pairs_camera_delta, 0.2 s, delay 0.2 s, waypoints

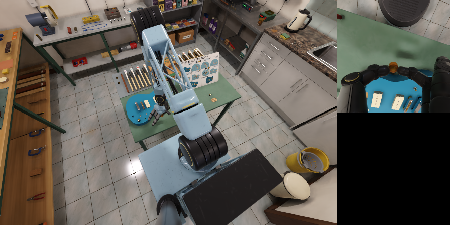R -60 19 1167, -3 51 86, -78 52 -34, 18, tips 0 -22 158, 30 114 166, 0 19 160, -30 113 166. Camera 1111, 0 -49 -87

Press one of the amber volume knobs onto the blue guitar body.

position x=-115 y=+8 z=-10 rotation rx=-0.1 ry=-10.3 rz=-18.1 grip=-4 thumb thumb_x=+0 thumb_y=+1 thumb_z=-1 index index_x=+0 index_y=+4 index_z=-3 middle middle_x=+0 middle_y=-2 middle_z=-1 ring ring_x=+0 ring_y=+0 ring_z=+0
